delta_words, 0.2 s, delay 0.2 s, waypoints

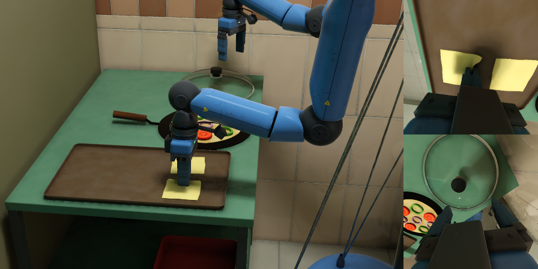R 100 648 1851, 0 100 0, 59 0 81, 94. L -43 767 1238, -1 100 -5, 18 5 98, 4. Base. Camera 786, 0 46 89, 100 0 0

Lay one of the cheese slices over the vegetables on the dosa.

R right 0 L left 1 up 44 away 1 tipaway 1 tipleft 5 close 4 B500500500
